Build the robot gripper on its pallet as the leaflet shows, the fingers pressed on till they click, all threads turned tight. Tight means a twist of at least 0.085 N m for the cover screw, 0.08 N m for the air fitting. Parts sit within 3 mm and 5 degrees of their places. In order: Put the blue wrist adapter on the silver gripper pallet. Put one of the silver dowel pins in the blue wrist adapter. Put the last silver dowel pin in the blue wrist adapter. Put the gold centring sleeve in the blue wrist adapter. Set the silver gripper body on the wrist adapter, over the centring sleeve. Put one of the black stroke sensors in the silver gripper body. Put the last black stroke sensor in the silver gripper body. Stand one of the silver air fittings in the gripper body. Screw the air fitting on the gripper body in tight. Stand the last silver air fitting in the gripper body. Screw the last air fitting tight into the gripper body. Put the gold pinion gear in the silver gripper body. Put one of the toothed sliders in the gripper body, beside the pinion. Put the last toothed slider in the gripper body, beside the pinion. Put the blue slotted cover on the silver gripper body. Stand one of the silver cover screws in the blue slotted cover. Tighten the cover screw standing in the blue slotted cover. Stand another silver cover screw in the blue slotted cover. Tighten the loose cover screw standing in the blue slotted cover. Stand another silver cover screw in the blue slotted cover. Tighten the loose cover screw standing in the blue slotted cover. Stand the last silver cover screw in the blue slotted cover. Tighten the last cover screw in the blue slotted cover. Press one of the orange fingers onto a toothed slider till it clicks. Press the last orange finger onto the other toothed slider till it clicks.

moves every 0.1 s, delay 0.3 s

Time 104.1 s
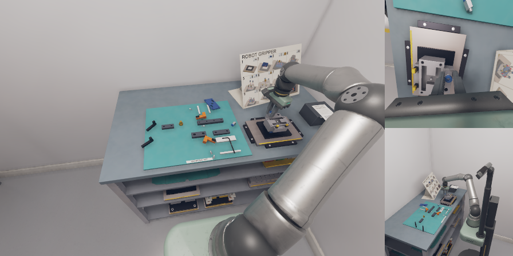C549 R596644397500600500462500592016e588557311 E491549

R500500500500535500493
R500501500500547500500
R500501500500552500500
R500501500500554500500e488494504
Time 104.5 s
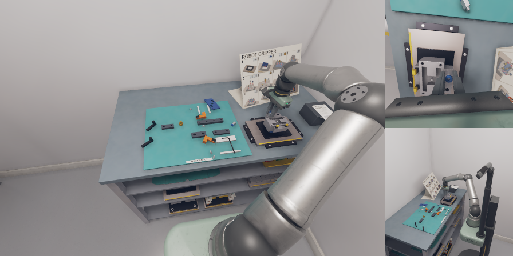C549 R596644397500600500489500599016e585555312 E491549

R500501500500554500500
R500501500500554500500
R500501500500554500500
R500501500500554500500
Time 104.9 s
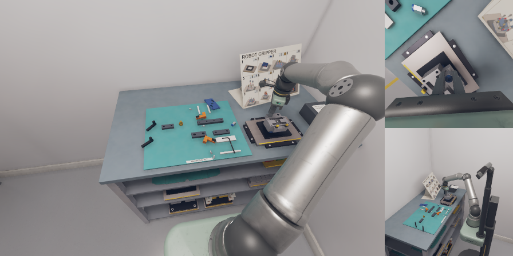C549 R596644397500600500557500582016e579552314 E491549

R500501500500554500500
R500501500500554500500e489497505
R500501500500554500500
R500501500500554500500
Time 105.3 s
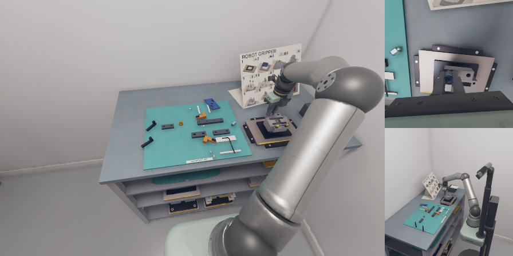C549 R596644397500600500599500513016e573549317 E491549

R500501500500554500500
R500501500500554500500
R500502500500554500500
R500502500500554500500
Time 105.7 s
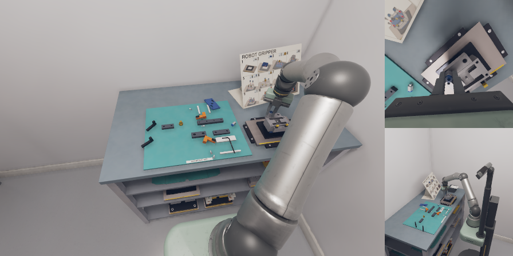C549 R596644397500600500577500436016e567548319 E491549

R500502500500555500500e490500505
R500502500500555500500
R500502500500554500500
R500502500500554500500
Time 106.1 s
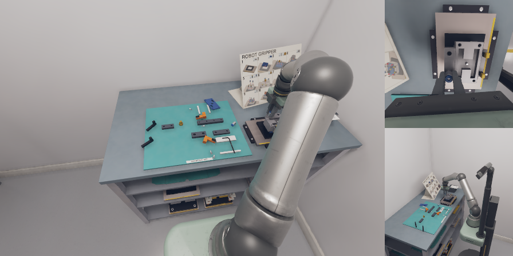C549 R596644397500600500504500400016e561548322 E491549

R500502500500554500500
R500502500500554500500
R500502500500553500500
R500502500500549500500
